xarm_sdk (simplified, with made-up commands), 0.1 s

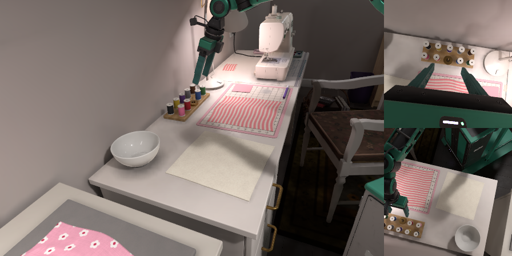R 968 388 903, 24 25 -94, 71 -70 0, 86. Camera 51 720 1241, 83 -24 -51, -33 -94 -8
arm.set_servo_cartesian([968.4, 388.2, 903.3, -179.8, -20.4, 45.2])
arm.set_gripper_position(574)

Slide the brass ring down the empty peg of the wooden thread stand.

arm.set_servo_cartesian([957.7, 377.2, 912.3, -179.9, -19.9, 45.3])
arm.set_gripper_position(840)
